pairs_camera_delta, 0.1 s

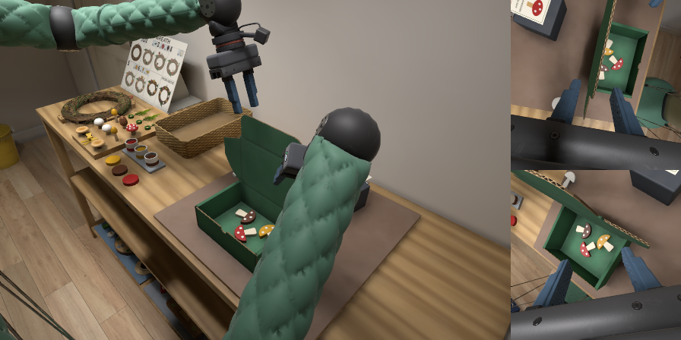R 81 27 649, -22 33 92, 96 24 15, 66. L -22 -148 742, 24 90 36, -71 42 -57, 40. Base. Camera 643, 0 -80 -59

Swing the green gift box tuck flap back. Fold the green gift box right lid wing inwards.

R: position x=+29 y=+2 z=-18 rotation rx=+6.5 ry=-11.7 rz=-12.1 grip=-26 | L: position x=+0 y=+0 z=+1
